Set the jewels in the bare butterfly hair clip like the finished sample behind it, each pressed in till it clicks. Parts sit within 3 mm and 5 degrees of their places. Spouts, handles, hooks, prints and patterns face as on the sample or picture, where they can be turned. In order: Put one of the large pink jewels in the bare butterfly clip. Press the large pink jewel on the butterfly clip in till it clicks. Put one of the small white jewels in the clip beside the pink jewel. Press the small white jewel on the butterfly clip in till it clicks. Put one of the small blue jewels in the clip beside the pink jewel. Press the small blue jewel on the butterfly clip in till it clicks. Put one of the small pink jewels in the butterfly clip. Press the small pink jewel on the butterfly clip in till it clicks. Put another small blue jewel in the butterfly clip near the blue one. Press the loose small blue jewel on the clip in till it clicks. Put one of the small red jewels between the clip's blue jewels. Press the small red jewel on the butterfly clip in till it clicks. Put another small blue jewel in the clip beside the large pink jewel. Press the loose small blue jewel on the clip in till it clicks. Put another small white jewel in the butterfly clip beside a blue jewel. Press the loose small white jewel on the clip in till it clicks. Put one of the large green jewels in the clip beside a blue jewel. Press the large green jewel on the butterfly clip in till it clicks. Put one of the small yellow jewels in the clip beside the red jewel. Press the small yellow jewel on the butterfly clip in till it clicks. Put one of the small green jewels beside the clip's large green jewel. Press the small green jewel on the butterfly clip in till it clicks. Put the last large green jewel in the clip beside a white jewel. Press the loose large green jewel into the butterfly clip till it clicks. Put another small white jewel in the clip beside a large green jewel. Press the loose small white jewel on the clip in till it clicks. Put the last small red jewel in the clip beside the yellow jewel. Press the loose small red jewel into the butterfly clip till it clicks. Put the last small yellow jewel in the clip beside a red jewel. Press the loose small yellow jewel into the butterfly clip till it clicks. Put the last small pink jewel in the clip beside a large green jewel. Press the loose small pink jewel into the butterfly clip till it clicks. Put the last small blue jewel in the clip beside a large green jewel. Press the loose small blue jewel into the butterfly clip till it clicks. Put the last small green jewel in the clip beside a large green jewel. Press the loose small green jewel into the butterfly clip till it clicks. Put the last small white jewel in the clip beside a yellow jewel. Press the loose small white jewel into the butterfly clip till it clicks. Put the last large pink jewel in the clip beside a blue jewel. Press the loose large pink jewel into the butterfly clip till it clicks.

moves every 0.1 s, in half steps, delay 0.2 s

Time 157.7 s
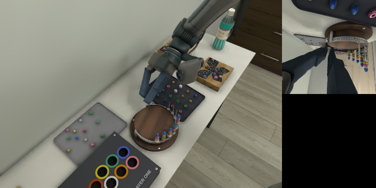C551 R507621343446550432572486432007e565514332

R586498560500512500500
R586496560499512498500
R586496560502512499500
R586498560502514499500
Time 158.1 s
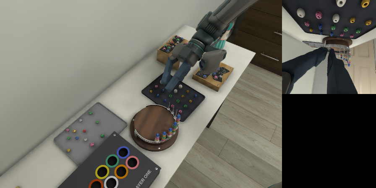C551 R525621356441550437566486426007e579515338

R586498560500514500500
R586498560500512500500
R586496560500512500500
R584496561500514500500
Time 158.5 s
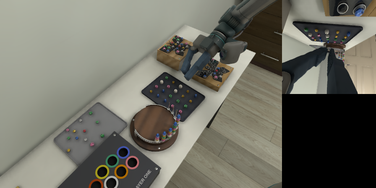C551 R543621369435550443558486420007e592518341

R583500560500514500500
R582502558502512499500
R572506550502510499500
R557508539500508500500
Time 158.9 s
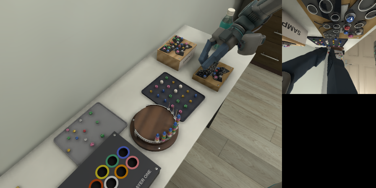C551 R561621383430550450551486415007e605523344

R538508525500506500500
R524504515500504500500
R512500507
hold
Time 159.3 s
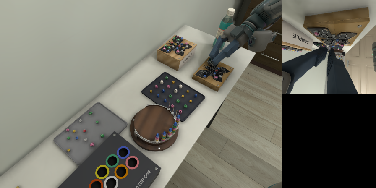C551 R572623390427551453546486412007e613531346

hold
hold
R499508496
R499518496502500499500
R499520496
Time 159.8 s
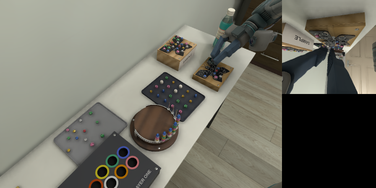C551 R573624391427551454546486412007e614532346

R499514498
R502510499
R502506499
R501500497
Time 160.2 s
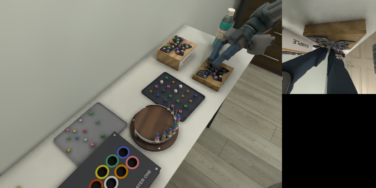C551 R572628391427551454546486412007e613534347

hold
hold
hold
hold
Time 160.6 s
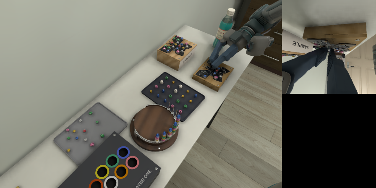C551 R572629391427551454546486412006e613535347

R503496498
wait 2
R501498497
hold
R501498497500500500504
R501498497
R501500497
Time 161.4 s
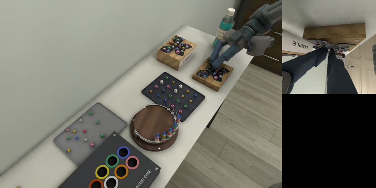C551 R573629391427551454546486412006e614535347

hold
hold
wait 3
R502488496508500504500
R503478498516500509500
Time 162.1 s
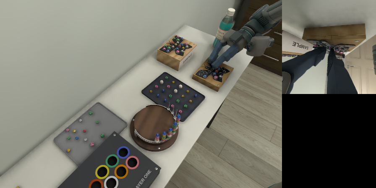C551 R573629391427551454546486412010e614535347

R506478508519500511500
R508486519518500509500
R507496514
R503500505
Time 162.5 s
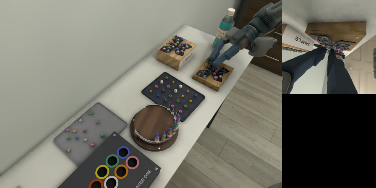C551 R573626391425551459546496411010e615531346

R499506498
R498508497
R499512496
R499516496
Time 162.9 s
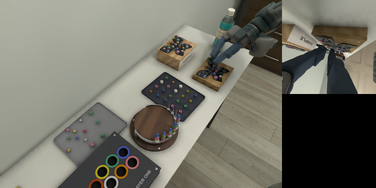C551 R574627394424551461546501411010e616533346

R499516496
hold
hold
R502502496502500499504
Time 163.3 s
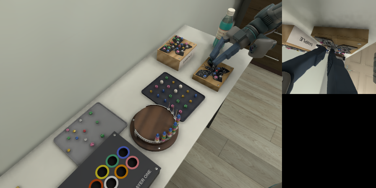C551 R573627394423551461546501411010e616534347

R502488496
R502474496
R501460497
R496458493
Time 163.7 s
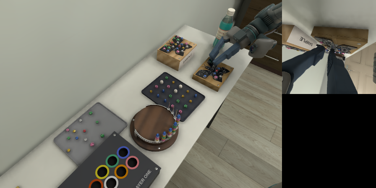C551 R574627394423551461546501411014e616533346

R484462487499498498500
R460474476499494498500
R438486465499488498500
R418494454497486499500
